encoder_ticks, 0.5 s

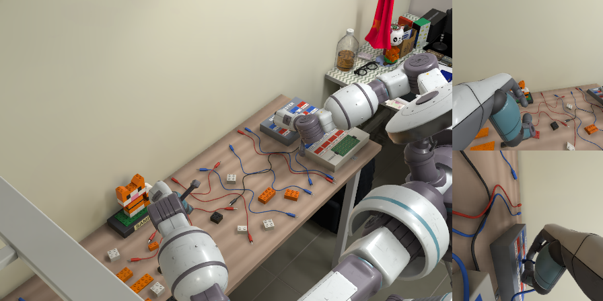R joints 108 52 -103 114 9 -88 46, 769 -326 62, 27 -77 -58, 96 26 10, 0, tips 24 45 133, 27 70 136, 8 56 79. L joints 60 92 -27 115 107 -46 30, 637 398 278, 0 -58 -82, -100 0 0, 8, tips 25 -38 133, 26 -78 135, 9 -54 93. Torso joints 422. Camera -244 1157 1560, 50 -54 -68, -74 -67 -1
3273,2634,874,3341,2149,1048,2566,0,24,45,133,27,70,136,8,56,79,2729,3090,1743,3353,3270,1526,2394,8,25,-38,133,26,-78,135,9,-54,93,422

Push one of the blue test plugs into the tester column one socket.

3270,2635,873,3339,2146,1049,2567,0,26,59,126,30,56,127,8,55,79,2730,3090,1743,3353,3270,1525,2394,8,24,-37,133,26,-78,136,8,-54,94,422
